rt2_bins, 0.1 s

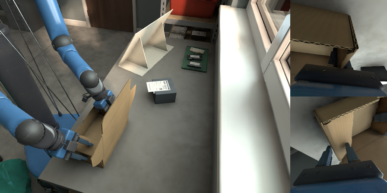R 568 -174 76, 38 41 -83, -14 91 39, 44. L 535 55 26, 41 8 -91, -15 99 2, 13. Base. Camera 940 -390 738, -34 62 -71, 88 48 0

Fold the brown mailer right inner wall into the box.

0 128 127 125 114 126 128 160 128 128 128 128 128 128 255 128 128 128
